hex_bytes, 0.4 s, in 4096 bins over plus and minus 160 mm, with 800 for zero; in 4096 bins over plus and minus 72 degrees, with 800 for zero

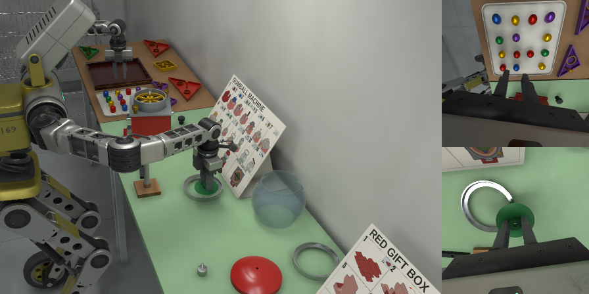R 3 948 1239, 0 100 0, 51 0 -86, 25. L -386 867 1874, 0 100 0, 99 0 13, 26. Base. Camera 1024, 3 54 84, 100 -5 0

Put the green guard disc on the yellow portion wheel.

83748D69D7F28024F4FED800800800800800800C32800800800
